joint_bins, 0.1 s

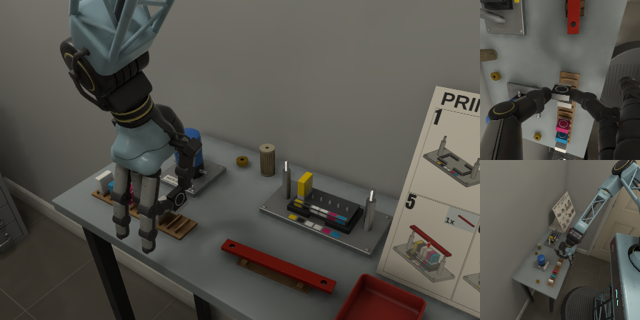R joints 83 82 41 136 37 -49 81, 417 -212 89, 25 -4 -97, -96 11 -25, 29, tips 0 -26 174, 30 105 172, 0 26 178, -30 105 171. Torso joints 805. Camera -22 -605 536, 71 42 -56, 47 -88 -6

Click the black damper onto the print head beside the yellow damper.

127 120 132 127 134 129 127 23 128 128 128 128 128 128 128 128 128 128 128 128 128
